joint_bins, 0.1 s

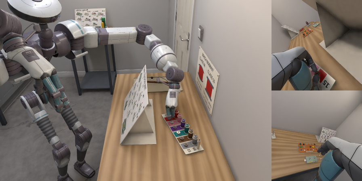R joints 113 60 -44 119 -104 105 -131, 637 -292 1269, 0 0 -100, 100 0 0, 119, tips 21 -14 152, 30 130 154, 6 130 155. L joints 107 66 -96 96 110 -40 -43, 725 326 825, 3 -5 -100, -52 85 -6, 3, tips 25 -41 133, 27 -74 136, 9 -54 84. Torso joints 416. Base. Camera 1231 -547 1643, -56 64 -53, 77 64 -4

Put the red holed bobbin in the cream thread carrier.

128 128 128 128 128 128 128 255 128 128 128 128 128 128 128 128 128 127 128 128 128 128 129 128 0 128 128 128 128 128 128 128 128 128 128 128 128 128
